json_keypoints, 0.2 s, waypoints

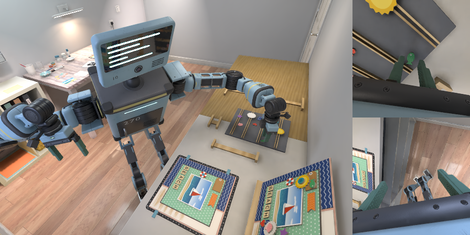R 302 -338 246, 22 13 -97, -48 -85 -22, 110. L 494 554 43, 0 0 -100, 85 -53 0, 30. Base. Camera 958 -168 819, -71 32 -63, 46 89 -7
{"right": {"points": [276.2, -353.4, 361.9, 333.3, -283.0, 259.9, 270.7, -393.4, 231.6]}, "left": {"points": [494.6, 553.5, 163.4, 515.3, 540.7, 43.3, 472.9, 567.0, 43.6]}, "base": [0.0, 0.0, 0.000]}

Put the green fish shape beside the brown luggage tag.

{"right": {"points": [276.3, -353.6, 362.0, 333.4, -283.2, 260.0, 270.8, -393.6, 231.7]}, "left": {"points": [493.9, 553.6, 151.0, 515.3, 540.8, 31.0, 472.7, 566.9, 31.0]}, "base": [-0.1, -0.1, 0.000]}
